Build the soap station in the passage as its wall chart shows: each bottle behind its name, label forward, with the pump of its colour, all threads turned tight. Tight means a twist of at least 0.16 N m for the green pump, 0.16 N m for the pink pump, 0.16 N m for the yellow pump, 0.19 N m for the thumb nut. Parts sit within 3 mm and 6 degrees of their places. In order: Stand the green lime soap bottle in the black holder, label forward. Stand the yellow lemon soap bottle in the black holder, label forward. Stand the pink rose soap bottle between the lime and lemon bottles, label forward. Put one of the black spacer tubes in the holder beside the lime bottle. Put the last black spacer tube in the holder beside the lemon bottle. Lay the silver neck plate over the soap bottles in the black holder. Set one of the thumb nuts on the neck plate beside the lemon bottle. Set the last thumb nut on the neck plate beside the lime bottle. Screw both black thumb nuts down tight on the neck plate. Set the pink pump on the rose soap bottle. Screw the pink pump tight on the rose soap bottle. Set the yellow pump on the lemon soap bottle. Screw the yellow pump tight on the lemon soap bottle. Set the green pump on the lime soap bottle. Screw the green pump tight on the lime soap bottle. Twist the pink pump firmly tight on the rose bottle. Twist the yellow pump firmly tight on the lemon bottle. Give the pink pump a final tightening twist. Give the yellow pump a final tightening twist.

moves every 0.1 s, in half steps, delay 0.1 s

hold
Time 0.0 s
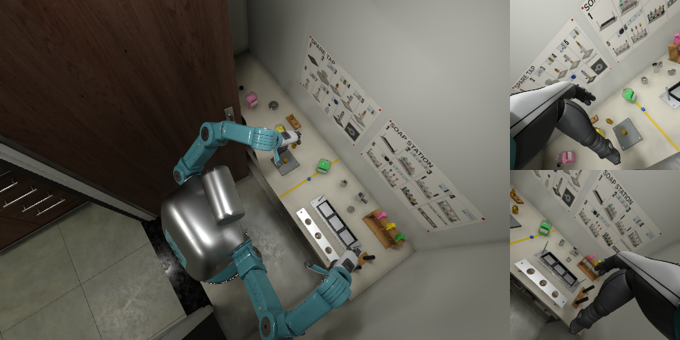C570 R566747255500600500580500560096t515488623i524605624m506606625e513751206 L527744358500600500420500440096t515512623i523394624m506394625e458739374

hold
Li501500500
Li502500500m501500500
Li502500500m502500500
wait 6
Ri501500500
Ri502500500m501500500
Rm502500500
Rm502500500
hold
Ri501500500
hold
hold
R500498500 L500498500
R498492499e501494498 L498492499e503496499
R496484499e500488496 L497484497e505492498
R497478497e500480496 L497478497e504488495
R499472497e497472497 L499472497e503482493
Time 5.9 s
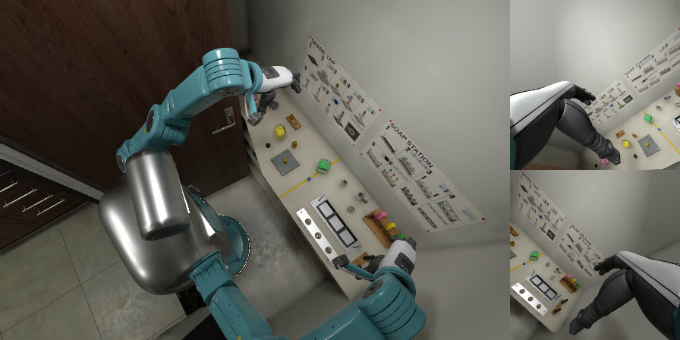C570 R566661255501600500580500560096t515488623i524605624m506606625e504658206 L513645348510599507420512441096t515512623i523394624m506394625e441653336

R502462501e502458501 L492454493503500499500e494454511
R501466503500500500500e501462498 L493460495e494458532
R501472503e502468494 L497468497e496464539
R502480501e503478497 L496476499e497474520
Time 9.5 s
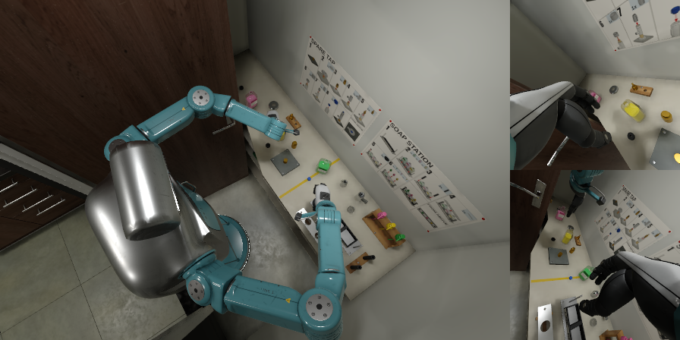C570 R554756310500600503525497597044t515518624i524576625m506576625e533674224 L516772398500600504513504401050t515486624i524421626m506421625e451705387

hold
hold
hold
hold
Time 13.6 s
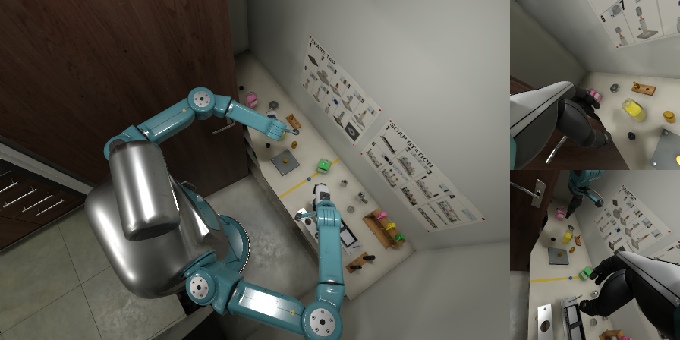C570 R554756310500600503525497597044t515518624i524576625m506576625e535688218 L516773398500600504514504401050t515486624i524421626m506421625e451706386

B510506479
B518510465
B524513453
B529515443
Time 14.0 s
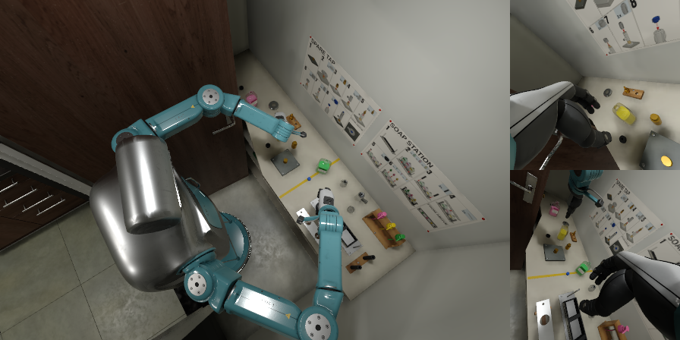C570 R558756306501600503533497594044t515518624i524576625m506576625e533688215 L527772396500600504506504400050t515486624i524421626m506421625e459706389

B533517436
B535518430
B537519427
B537519428
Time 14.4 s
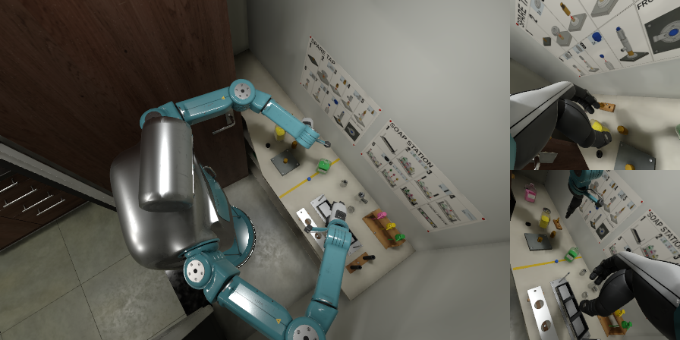C570 R568756292501600503551497586044t515518624i524576625m506576625e525688209 L556773388501600503486503401050t515486624i524421626m506421625e486706394

B535518430
B533516435
B529515442
R500500498 B524512452
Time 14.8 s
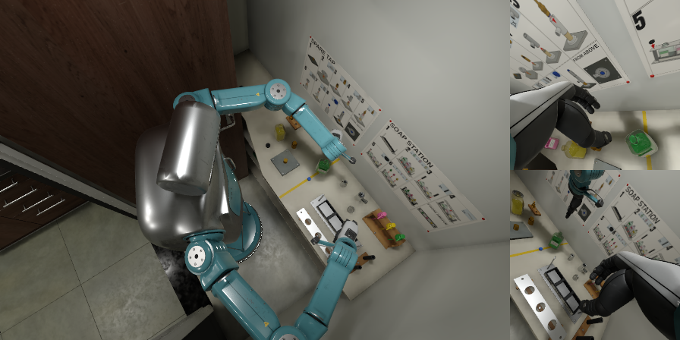C570 R575756275501600502570497572044t515518624i524576625m506576625e512688204 L585773371501600503464503407050t515486624i524421626m506421625e522706392

B518510464
B512507476
B505503489
hold
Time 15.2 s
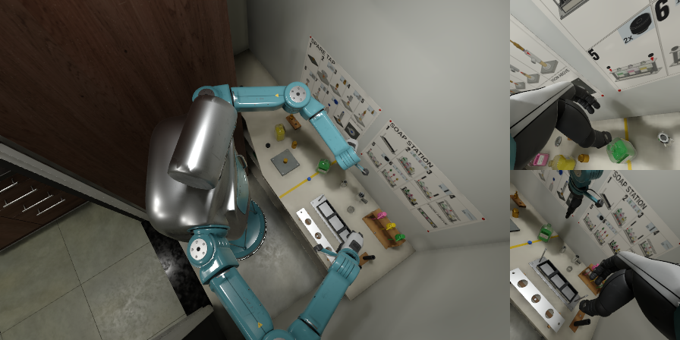C570 R576756269502600502575497566044t515518624i524576625m506576625e508688203 L595773363502600503456503410050t515486624i524421626m506421625e534706390

hold
hold
hold
R480512484500498500500e483498488 L508506492500516500500
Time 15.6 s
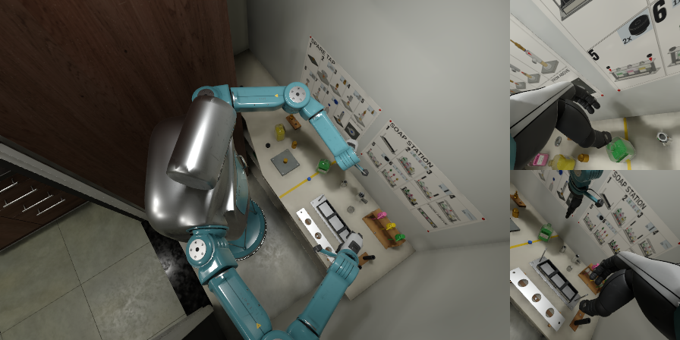C570 R576756269502600502575497566044t515518624i524576625m506576625e508688203 L594773363502600503456504410050t515486624i524421626m506421625e533706390

R455522466500496498500e461492475 L508512484500534500500
R434532448500494498500e442492465 L490526492500550500500
R419540439500492500500e426506456 L468542512500562500500
R415544438500490500500e410534450 L446558532500568500500
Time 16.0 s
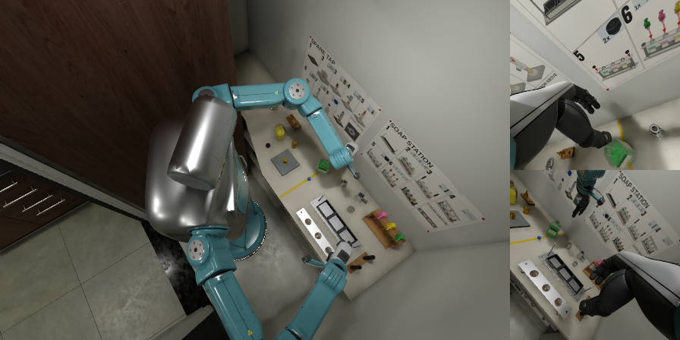C570 R566761261503600502573497568044t515518624i524576625m506576625e501687198 L593777362503600503433504426050t515486624i524421626m506421625e533706394

R412544437500492502500 L435566539500564500500
R412546435500492502500 L447562527498544500500
R413548437500492502500 L470550513499522502500
R413552441498492500500 L489532505500508502500
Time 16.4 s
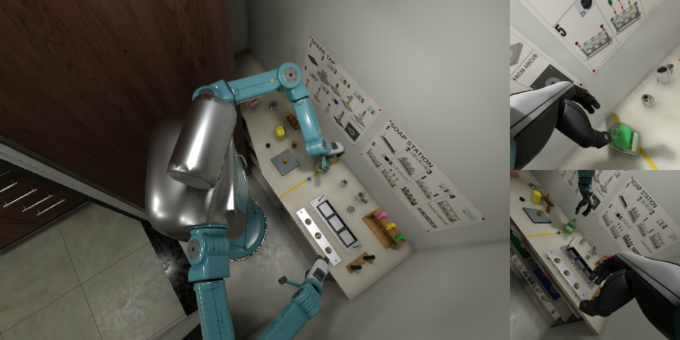C570 R547771248503600503568496573044t515518624i524576625m506576625e478700188 L582790368504600501410504457050t515486624i524421626m506421625e527708413

R414556445498494500500 L497516503500502500500
R413562457499494502500e379596536
R416572475499496502500e396578544
R427582504499496502500e427550538 L500500500
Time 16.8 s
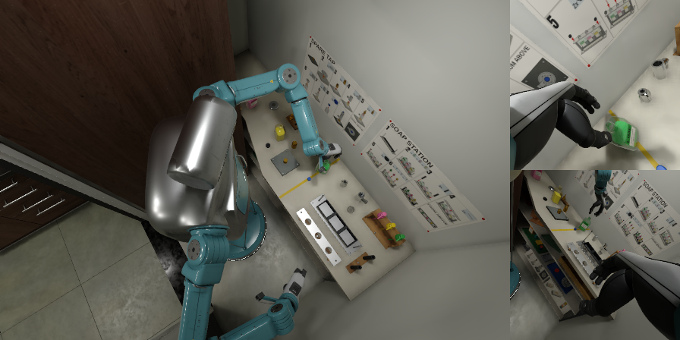C570 R526785238503600503565496576044t515518624i524576625m506576625e444728195 L581793369503600501409504459050t515486624i524421626m506421625e526710415

R437588528499496502500
R450588549498494500500
R459588561500494500500
R465584568500494500500
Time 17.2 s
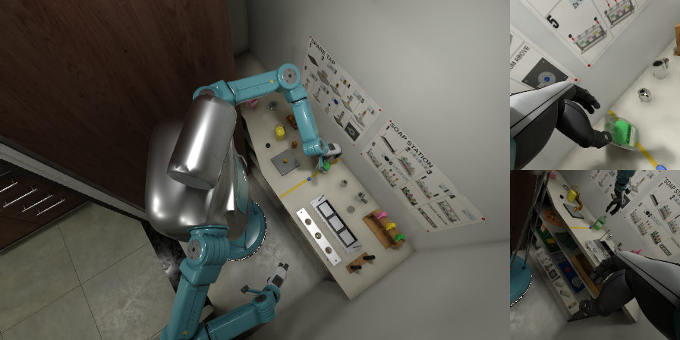C570 R515802245502600503562497579044t515518624i524576625m506576625e438733199 L581793369503600501409503459050t515486624i524421626m506421625e526710415

R466584570500494500500
R466584572500494500500
R467584574500494500500
R469584574500492500500
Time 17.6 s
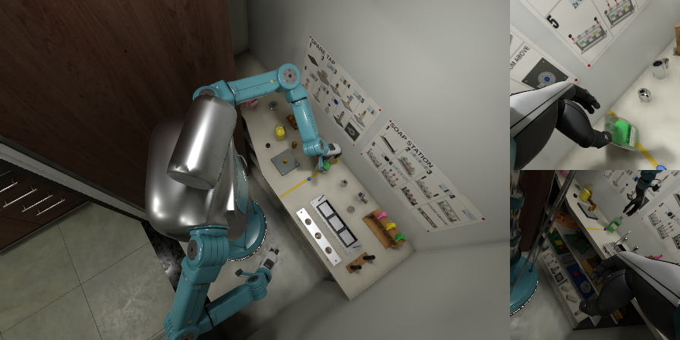C570 R507823263502600502558497582044t515518624i524576625m506576625e436748210 L581793369503600501409504459050t515486624i524421626m506421625e526710415

R469582574500492500500
R468582572500492500500
R468580570502492500500
R475564556502494500500
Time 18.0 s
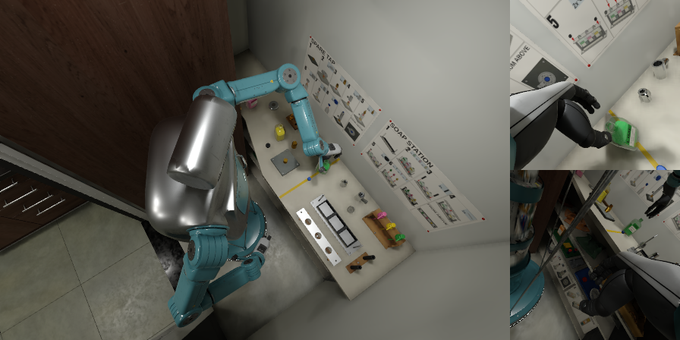C570 R501841279502600503553497585044t515518624i524576625m506576625e436759223 L581793369503600501409503459050t515486624i524421626m506421625e526710415

R480546538500496500500
R489526521
R496512509500498500500
R499504502
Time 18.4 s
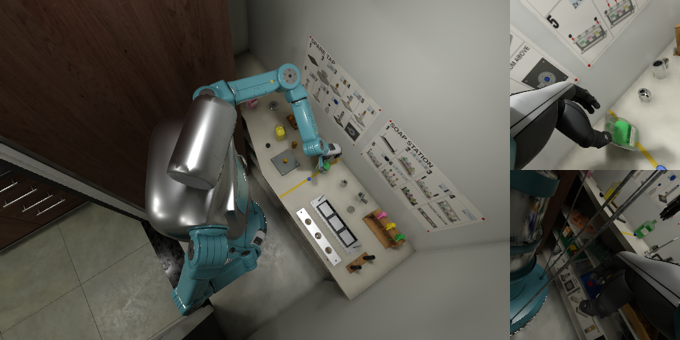C570 R498847284502600503551497586044t515518624i524576625m506576625e436762227 L581793369503600501409503459050t515486624i524421626m506421625e526710415

hold
hold
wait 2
L498518499t500495500i500506500m501506500
L495538497t500489500i500511500m501511500
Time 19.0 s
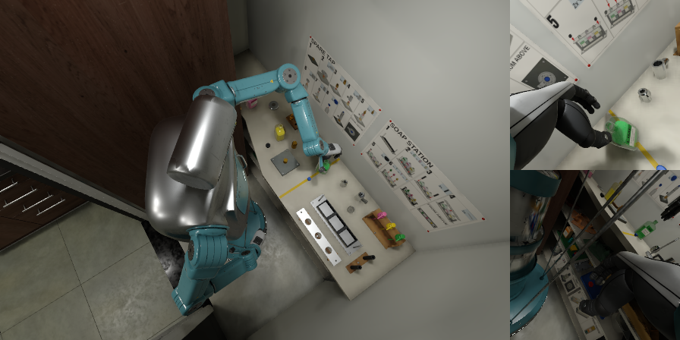C570 R498848284502600503550496586044t515518624i524576625m506576625e437762227 L581793369503600501409504459050t515485624i524421626m506421625e526710415

L495546497t500489500i500513500m500512500e503522487
L498540499t500489500i500513500m500512500
L500524500t500490500i500512500m500512500
Lt500490500i500507500m500506500
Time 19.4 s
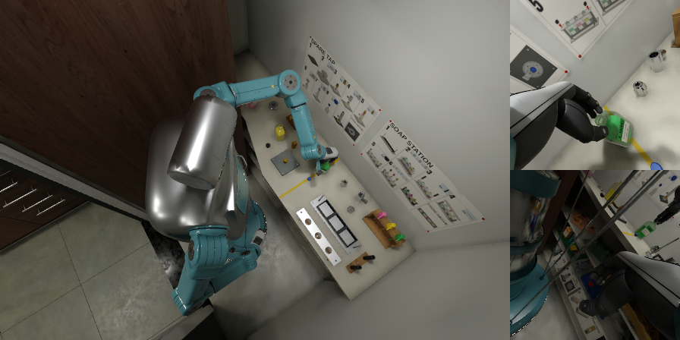C570 R498848284502600503550496586044t515518624i524576625m506576625e437763227 L580802368503600501409503459022t515473625i524436626m507435626e527715412

Lt500496500i500504500m500505500
Lt500497499i499504499m500503499
Lt501488496i498509497m499508497
Lt502480493i498512496m499510495
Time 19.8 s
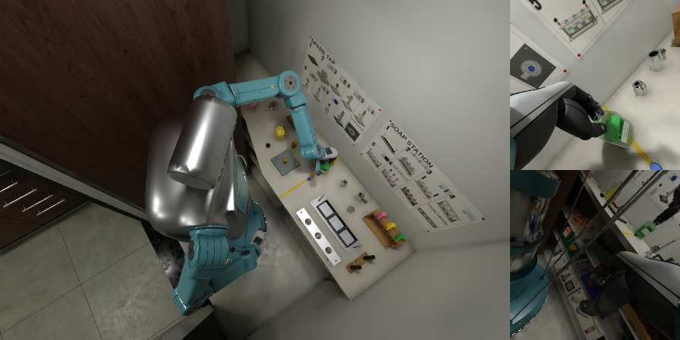C570 R498848284502600503550497586044t515518624i524576625m506576625e437763227 L580802368503600501409504459014t515469625i524441626m507440626e526716412

Lt502483494i498510497m499509496
Lt501482494i498511496m500509496
Lt501484495i498510497
L500496500
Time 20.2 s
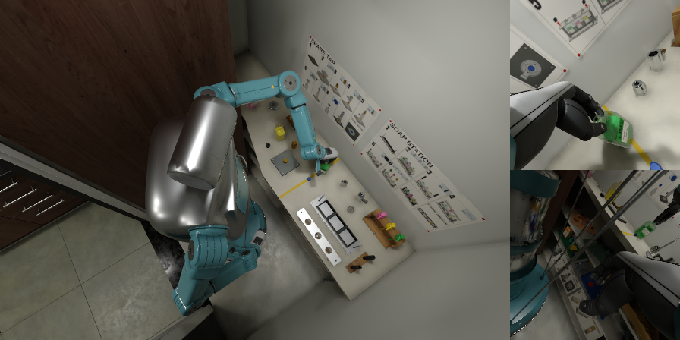C570 R498848284502600503550497586044t515518624i524576625m506576625e437763227 L580803368503600501409503459012t515468624i524442626m506441625e526716412

L500480500t501485495i498509497m499508497
L501464498500502500500t501486496i498508497
L507464486500506500500t501487496m499507497
L511472469500510500500t501487496i499507497
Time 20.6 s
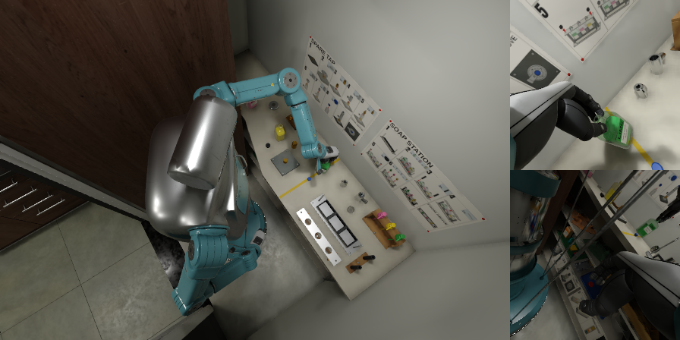C570 R498848284502600503550497586044t515518624i524576625m506576625e437763227 L581798368503600501408504460012t515469624i524442626m506441626e526714413

L516480440500518500500t501488497m500506498e516488465
L525484416500528500500e522492445
L525488401500534500500e522496437
L519490394500536500500e518500438
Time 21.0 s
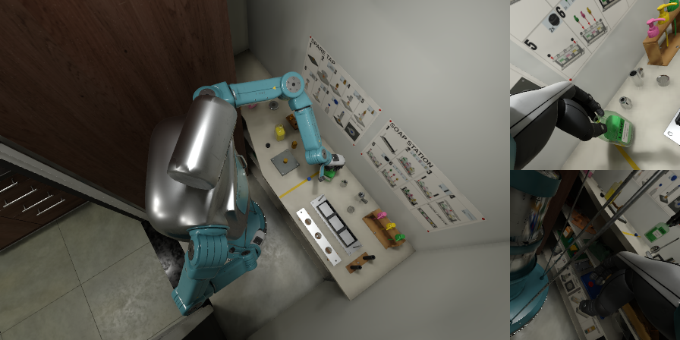C570 R498848284502600503550497586044t515518624i524576625m506576625e437762227 L585794354503600501403503475012t515469625i524443625m506442626e529711406

L511488392500536500500i498506498e515502437
L502488390500536500500m500505497e511500436
L488492394500536498500t501489497i499505499e507500443
L476496403498534499500m500505498e505502452
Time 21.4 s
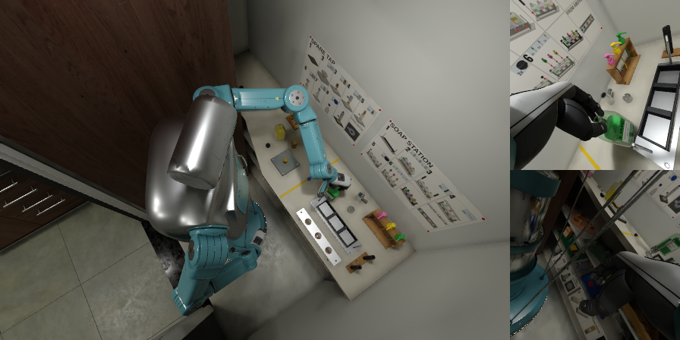C570 R498848284502600503550497586044t515518624i524576625m506576625e437762227 L585792328503600500400503505013t515469625i524442626m506441625e533711389

L475500430498524500500i499506498
L479502458500514500500
L486502477500508500500t501490497
L493500489i499505498
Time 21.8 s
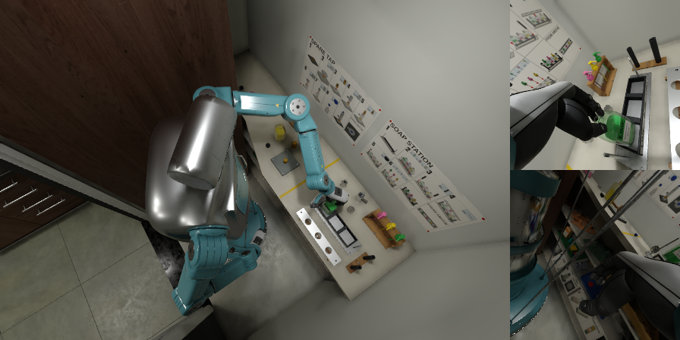C570 R498848284502600503550497586044t515518624i524576625m506576625e437763227 L581792317503600500402503518013t515469625i524443626m507441626e533712384

L497500497
hold
Lt502488496i498506498
Lt502487496m499506497
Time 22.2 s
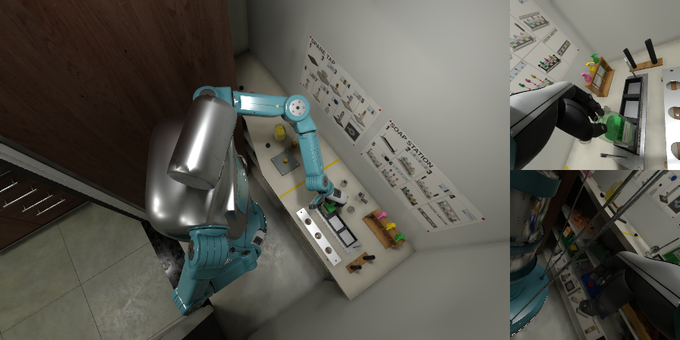C570 R498848284502600503550497586044t515518624i524576625m506576625e437763227 L581793316503600499402503519013t515469624i524443626m507441626e533713383

hold
Lt501486496i498508498m500507497
Lt501484495i498508497
Li498509497m500507497
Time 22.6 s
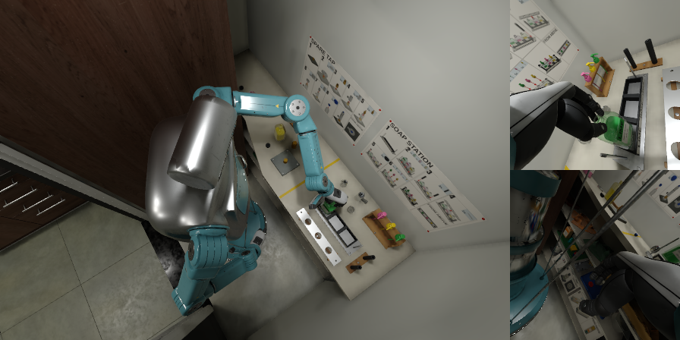C570 R498848284502600503550497586044t515518624i524576625m506576625e437763227 L581793316503600499402503519012t516469624i524442626m507442626e533713383

L500500500500502498500t501485496i499508497
L500508498503504495500t501486496
L498520499504504493500
L498530499
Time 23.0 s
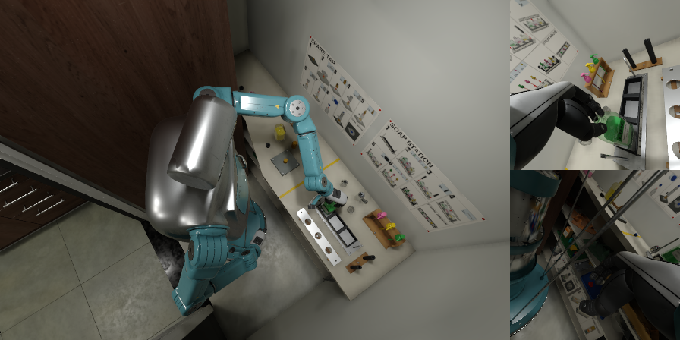C570 R498848284502600503550497586044t515518624i524576625m506576625e437763227 L581795316506600501402506521012t515469624i525443626m507442626e533714383

L500534498501502498500t501487496i498507498m499506497e491540498
L500530498
L500522502
L500510500
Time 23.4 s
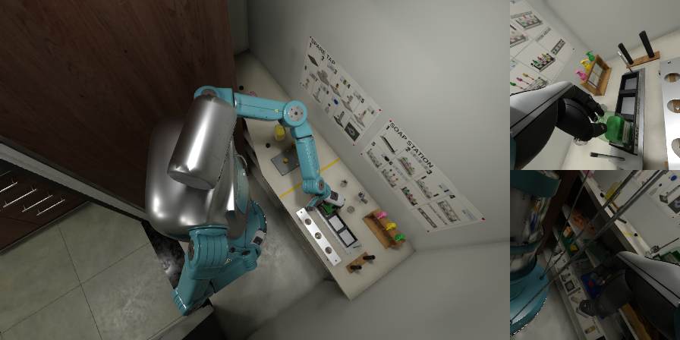C570 R498848284502600503550497586044t515518624i524576625m506576625e437762227 L581801316507600501403507522012t515469624i524442626m506442626e531721382

hold
hold
Lt501494499i499504499m500503499
L500500500t500501500i500501500m500501500
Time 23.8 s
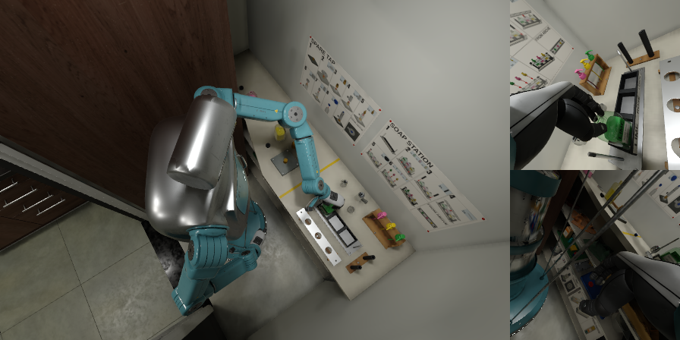C570 R498848284502600503550497586044t515518624i524576625m506576625e437762227 L580801316507600501403507522012t515469624i524442626m506442626e531721382

Li500499500m500499500
L500500500t500501500i500498500m500498500
Lt500501500i500497500m500497500
L500496500t500502500i500497500m500497500
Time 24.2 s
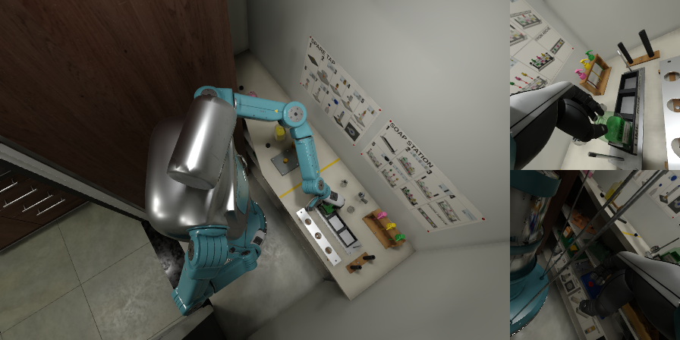C570 R498848284502600503550496586044t515518624i524576625m506576625e437762227 L580801316507600501403507522016t515471625i524441626m506440626e531721382

L500480500t500508499i500489499m500490499
L501464504500498500500t500513500i499485499m500486499
L501466522500494500500t500511500i500486499
L503474545498490500500t500505500i500492500m500493500
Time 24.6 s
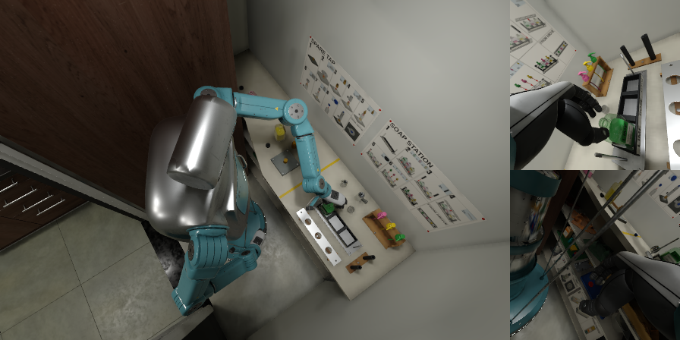C570 R498848284502600503550496586044t515518624i524576625m506576625e437762227 L580796317507600501402507521037t515481624i524428625m506428625e532718383

L500482576499482502500e500480558
L498488601499472502500e495480571
L491492613499464502500e488486577
L483494615499460502500e482492577
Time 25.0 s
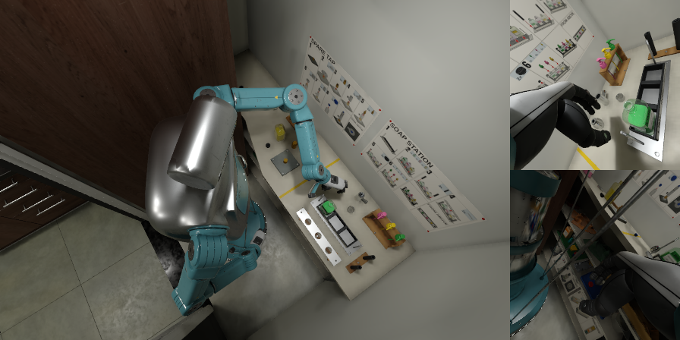C570 R498848284502600503550496586044t515518624i524576625m506576625e437763227 L580793334506600501400506504045t515483624i524423626m506424625e532714395

L472496614499454502500i500501500e477494576
L463498610499450502500e477498565
L455502602499446502500e475504558
L450504590500446502500e476506547
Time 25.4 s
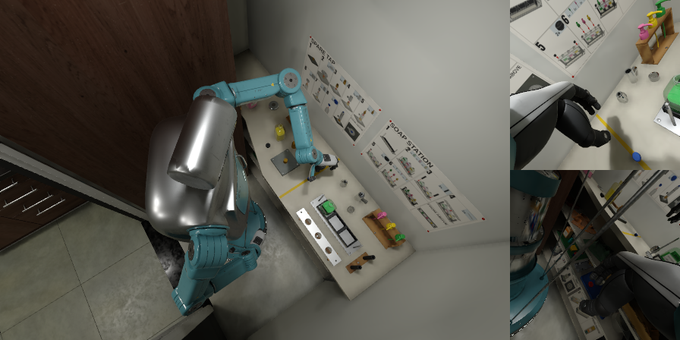C570 R498848284502600503550496586044t515518624i524576625m506576625e437763227 L574792358504600501405505470045t515483624i524424626m506424625e527713412

L457508568500456502500
L469510543500470502500
L482508521500484502500
hold
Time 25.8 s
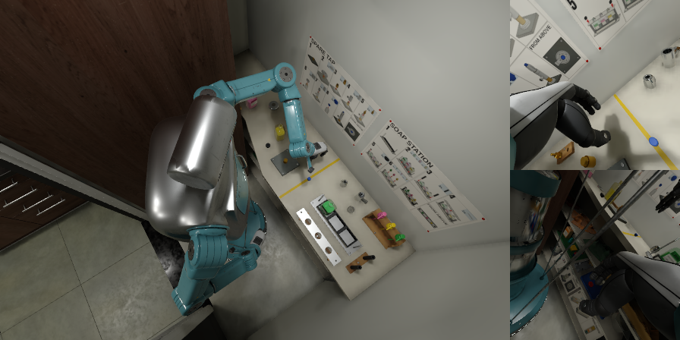C570 R498848284502600503550497586044t515518624i524576625m506576625e437763227 L566793372503600501417503444044t515483624i524424626m506424625e523715420

L500500500
hold
B500499500
B502493500
B505483500
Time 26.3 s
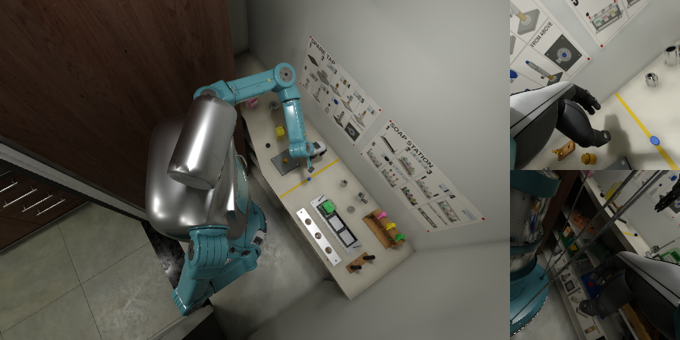C570 R498848283502600503550497586044t515518624i524576625m506576625e437763226 L566793371503600501418503443044t515483624i524424626m506424625e523715419

B509471500
B512460500
B515452500
B517446500
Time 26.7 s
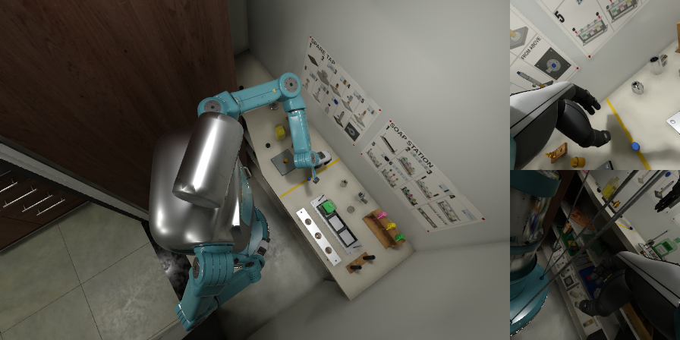C570 R504848267502600503550497586044t515518624i524576625m506576625e443763210 L572793355503600502417503444044t515483624i524424626m506424625e529715403

B519442501
B519440501
B518442500
B517446500
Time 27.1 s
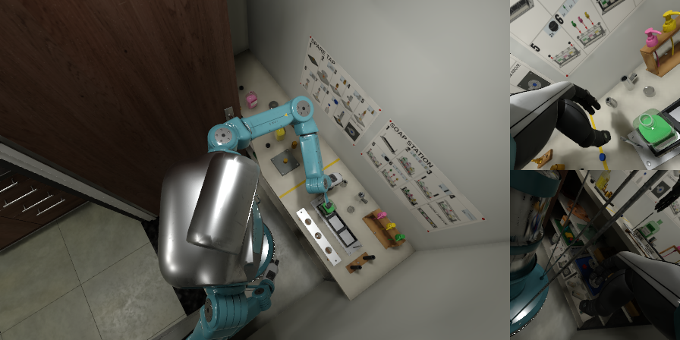C570 R513848244502600503550497586044t515518624i524576625m506576625e450763191 L580793332503600502418503443044t515483624i524424626m506424625e536715383

B515453500
B512461500
B509471500
B506482500
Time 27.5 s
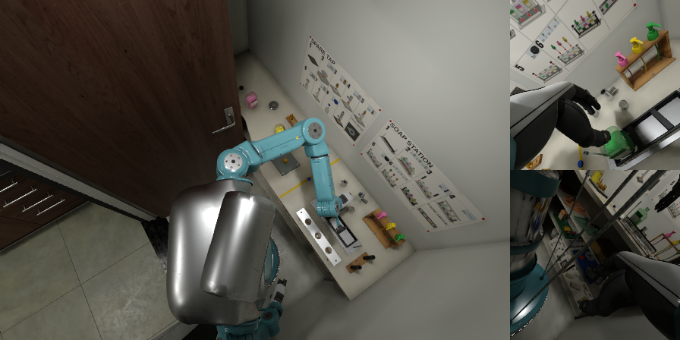C570 R520848224502600503550496586044t515518624i524576625m506576625e458763169 L587793312503600502418503443044t515483624i524424626m506424625e544715362

hold
hold
hold
hold
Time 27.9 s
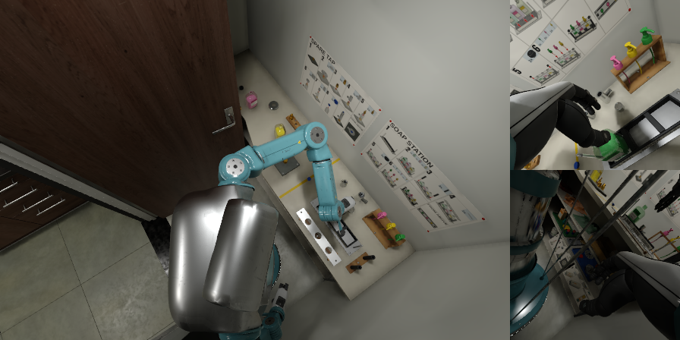C570 R521848222502600503550497586044t515518624i524576625m506576625e460763165 L588793310503600502418503443044t515483624i524424626m506424625e545715357

hold
hold
hold
hold
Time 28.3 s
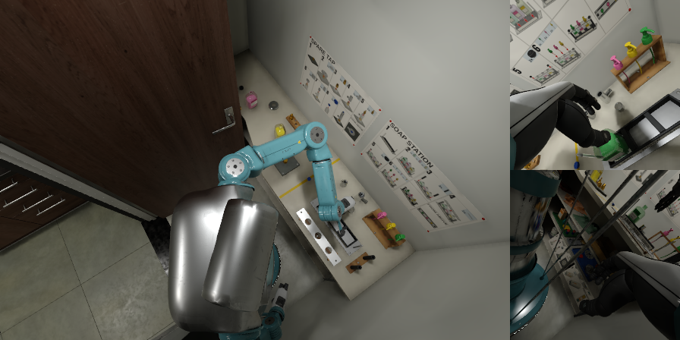C570 R521848222502600503550496586044t515518624i524576625m506576625e460763165 L588793309503600502418503443044t515483624i524424626m506424625e545715358

E509504
E533513
E566527
E599540
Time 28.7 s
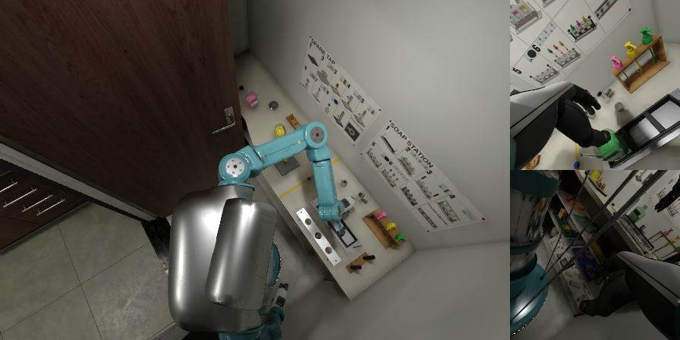C570 R521848222502600503550496586044t515518624i524576625m506576625e460763165 L588793309503600502418503443044t515483624i524424626m506424625e545715357

E622549
E631552
E624549
E603541
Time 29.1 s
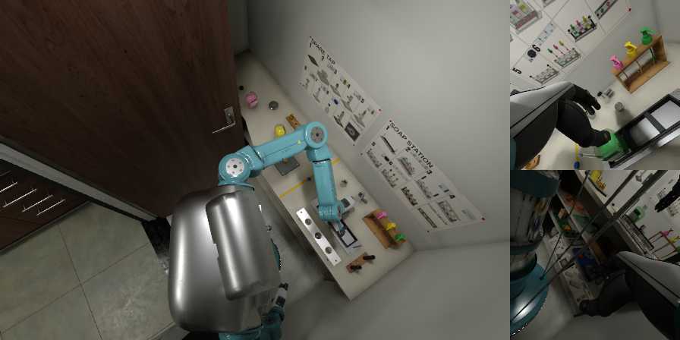C570 R521848222502600503550497586044t515518624i524576625m506576625e460763165 L588793309503600502418503443044t515483624i524424626m506424625e545715357

E569528
hold
hold
hold
